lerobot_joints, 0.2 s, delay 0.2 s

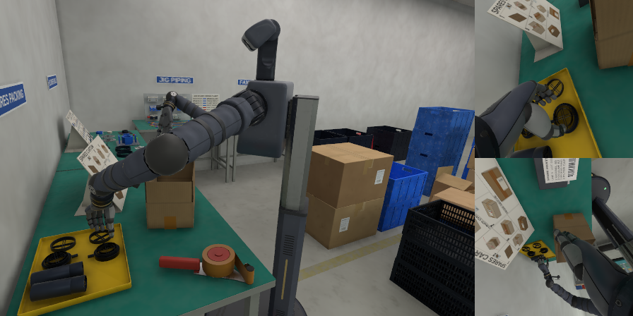R joints 54 21 -18 70 84 -105 145, 621 -111 359, 20 97 -10, -41 -1 -91, 30, tips 56 104 74, 27 144 97, 4 153 102, -18 145 98, -40 121 88. L joints 51 73 -80 92 91 -34 -23, 480 395 93, -10 5 -99, -82 56 11, 57, tips 15 -11 124, 22 -83 126, 4 -83 126, -13 -83 122, -27 -85 109. Torso joints 815. Base. Camera -144 1045 625, 25 -92 -30, -96 -28 5
{"right_j1.pos": 54.0, "right_j2.pos": 20.9, "right_j3.pos": -18.4, "right_j4.pos": 70.3, "right_j5.pos": 84.2, "right_j6.pos": -104.5, "right_j7.pos": 145.5, "right_grip.pos": 31, "right_thumb_x.pos": 56.0, "right_thumb_y.pos": 103.8, "right_thumb_z.pos": 74.4, "right_index_x.pos": 27.0, "right_index_y.pos": 143.8, "right_index_z.pos": 96.5, "right_middle_x.pos": 4.2, "right_middle_y.pos": 153.2, "right_middle_z.pos": 102.2, "right_ring_x.pos": -17.9, "right_ring_y.pos": 144.5, "right_ring_z.pos": 97.6, "right_little_x.pos": -39.7, "right_little_y.pos": 120.9, "right_little_z.pos": 87.9, "left_j1.pos": 50.6, "left_j2.pos": 73.1, "left_j3.pos": -80.0, "left_j4.pos": 91.8, "left_j5.pos": 91.1, "left_j6.pos": -33.8, "left_j7.pos": -23.1, "left_grip.pos": 59, "left_thumb_x.pos": 15.0, "left_thumb_y.pos": -10.8, "left_thumb_z.pos": 124.3, "left_index_x.pos": 21.5, "left_index_y.pos": -82.6, "left_index_z.pos": 125.7, "left_middle_x.pos": 3.8, "left_middle_y.pos": -83.3, "left_middle_z.pos": 125.7, "left_ring_x.pos": -12.6, "left_ring_y.pos": -83.1, "left_ring_z.pos": 121.7, "left_little_x.pos": -27.3, "left_little_y.pos": -85.0, "left_little_z.pos": 109.4, "t1.pos": 814.6, "forward.pos": 0.0, "left.pos": 0.0, "turn_left.pos": 0.0}

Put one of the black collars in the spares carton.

{"right_j1.pos": 54.0, "right_j2.pos": 20.9, "right_j3.pos": -18.4, "right_j4.pos": 70.3, "right_j5.pos": 84.2, "right_j6.pos": -104.5, "right_j7.pos": 145.5, "right_grip.pos": 30, "right_thumb_x.pos": 56.0, "right_thumb_y.pos": 104.0, "right_thumb_z.pos": 74.4, "right_index_x.pos": 27.6, "right_index_y.pos": 142.9, "right_index_z.pos": 97.3, "right_middle_x.pos": 4.2, "right_middle_y.pos": 152.6, "right_middle_z.pos": 102.8, "right_ring_x.pos": -18.0, "right_ring_y.pos": 144.5, "right_ring_z.pos": 97.5, "right_little_x.pos": -40.3, "right_little_y.pos": 123.5, "right_little_z.pos": 84.2, "left_j1.pos": 50.3, "left_j2.pos": 73.3, "left_j3.pos": -80.1, "left_j4.pos": 91.7, "left_j5.pos": 90.7, "left_j6.pos": -33.4, "left_j7.pos": -23.2, "left_grip.pos": 60, "left_thumb_x.pos": 14.9, "left_thumb_y.pos": -10.9, "left_thumb_z.pos": 124.3, "left_index_x.pos": 21.5, "left_index_y.pos": -82.4, "left_index_z.pos": 125.9, "left_middle_x.pos": 3.8, "left_middle_y.pos": -83.4, "left_middle_z.pos": 125.7, "left_ring_x.pos": -12.6, "left_ring_y.pos": -83.3, "left_ring_z.pos": 121.7, "left_little_x.pos": -27.2, "left_little_y.pos": -85.0, "left_little_z.pos": 109.4, "t1.pos": 814.6, "forward.pos": 0.0, "left.pos": 0.0, "turn_left.pos": 0.0}
